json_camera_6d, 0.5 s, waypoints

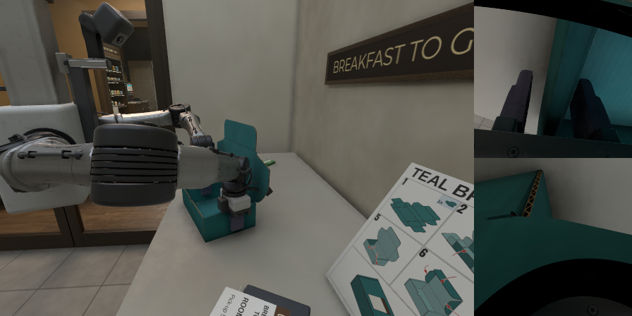R -4 194 641, 2 95 30, 46 26 -85, 9. L -127 119 838, 1 95 30, 44 26 -86, 41. Base. Camera 408, -2 -95 -30
{"right": {"position": [-0.004, 0.194, 0.641], "rotation": [0.889, -0.156, 0.431, 0.458, 0.259, -0.850], "gripper": 0.009}, "left": {"position": [-0.127, 0.119, 0.838], "rotation": [0.895, -0.146, 0.420, 0.445, 0.263, -0.856], "gripper": 0.041}, "base": [0.000, 0.000, 0.000]}

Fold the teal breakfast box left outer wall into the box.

{"right": {"position": [-0.008, 0.206, 0.646], "rotation": [0.876, -0.155, 0.456, 0.482, 0.258, -0.838], "gripper": 0.005}, "left": {"position": [-0.131, 0.128, 0.845], "rotation": [0.896, -0.146, 0.420, 0.444, 0.267, -0.855], "gripper": 0.007}, "base": [0.000, 0.000, 0.000]}
